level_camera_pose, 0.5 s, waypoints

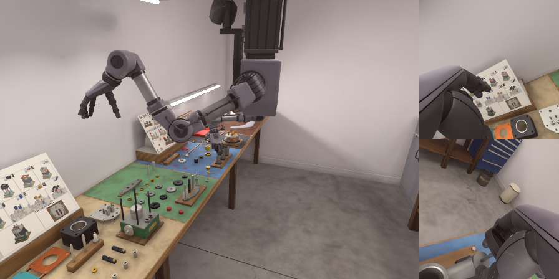R 64 702 1632, 0 100 -1, 30 -1 -95, 28, tips 16 28 123, 23 70 125, 5 71 124, -12 43 55, -28 40 51. L -402 248 938, 0 100 0, 99 0 -13, 96, tips 15 12 123, 26 -105 124, 5 -106 125, -16 -106 122, -40 -102 103. Base. Camera 1618, 0 35 94, 100 0 0
R516675658500600499530499405028t500500500i500500500m500500500r500500500l500500500 L400562484500600500599500487096t500500500i500500500m500500500r500500500l500500500 B500500500

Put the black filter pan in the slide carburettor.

R516677658500600499530500405014t500507499i500493499m500493499 L400562485
